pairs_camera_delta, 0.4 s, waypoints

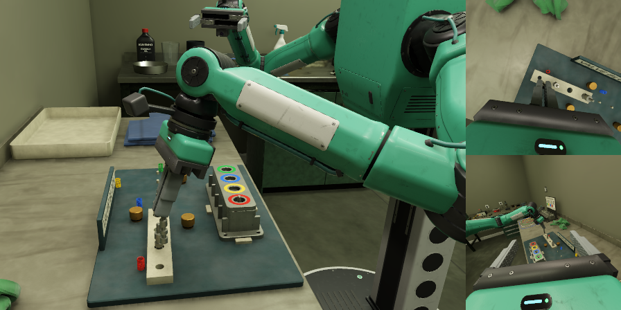R -42 -322 991, -17 47 -87, -99 -10 13, 110. L -107 78 605, -34 92 20, -40 -34 85, 6. Camera 424, 3 -93 -36

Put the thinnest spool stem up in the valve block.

R: position x=+0 y=+0 z=+0 rotation rx=+0.0 ry=+0.0 rz=+0.1 | L: position x=+44 y=-64 z=+49 rotation rx=-0.1 ry=+6.2 rz=+2.0 grip=-6
